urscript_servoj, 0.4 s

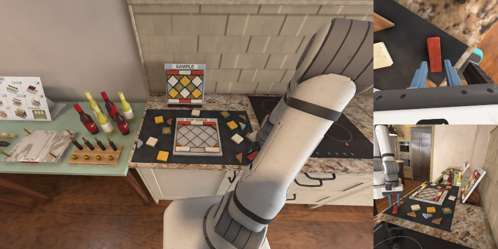R joints 37 23 134 0 23 24, 355 -222 949, 0 0 -100, -88 -47 0, 32. Torso joints 574. Base. Camera 1 144 1603, 66 -5 -75, -8 -100 0
servoj([0.6484, 0.3981, 2.3422, 0.0080, 0.3998, 0.4254])
rq_move(181)
set_torso([0.574])
set_base([0.000, 0.000, 0.0000])

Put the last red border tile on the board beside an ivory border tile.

servoj([0.6477, 0.4420, 2.3435, 0.0086, 0.3553, 0.4256])
